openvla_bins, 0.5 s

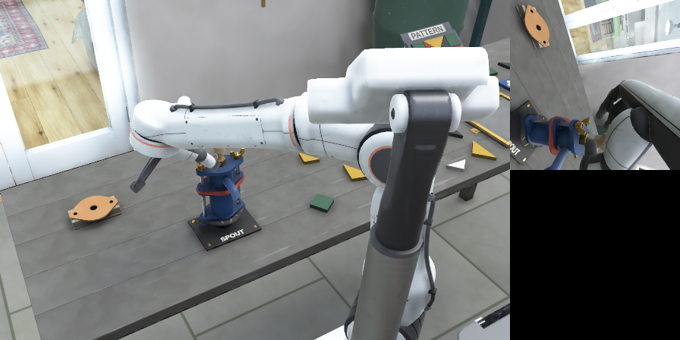R -112 -35 1192, 55 34 76, -56 -52 64, 29, tips 23 31 156, 23 102 158, 9 61 106, -14 57 94, -31 56 85. Base. Camera 944, 0 -78 -62

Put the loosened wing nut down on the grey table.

127 139 136 127 125 123 46 129 131 126 129 125 126 128 128 128 128 128 128 128 128 128 128 128 128
